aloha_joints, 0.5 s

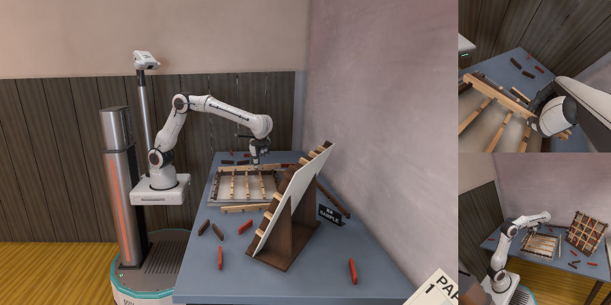R joints 24 26 82 3 110 -155, 589 -84 87, 3 7 -100, 0 100 7, 4, tips 21 54 176, 34 79 178, 9 80 178, -15 61 80, -31 59 72. Torso joints 350. Base. Camera 504 -1375 554, -4 96 -29, 100 3 -3
[0.411, 0.445, 1.431, 0.046, 1.913, -2.709, 0.03, 0.021, 0.054, 0.176, 0.034, 0.079, 0.178, 0.009, 0.080, 0.178, -0.015, 0.061, 0.080, -0.031, 0.059, 0.072, 0.350, 0.000, 0.000, 0.000]

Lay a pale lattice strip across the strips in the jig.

[0.476, 0.469, 1.422, -0.010, 1.955, -2.784, 0.00, 0.024, 0.081, 0.166, 0.031, 0.064, 0.172, 0.008, 0.066, 0.172, -0.015, 0.061, 0.079, -0.031, 0.059, 0.072, 0.350, 0.000, 0.000, 0.000]
